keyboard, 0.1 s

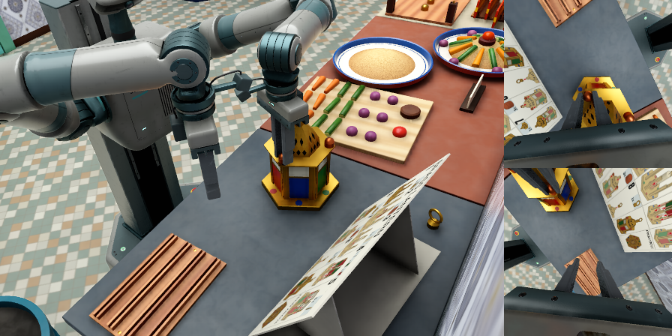R -122 554 577, 0 100 0, 23 0 -97, 42. L 22 642 747, 0 100 0, -52 0 86, 22. Base. Camera 794, -5 67 74, 100 8 0

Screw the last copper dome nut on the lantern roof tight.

L> q7 x6
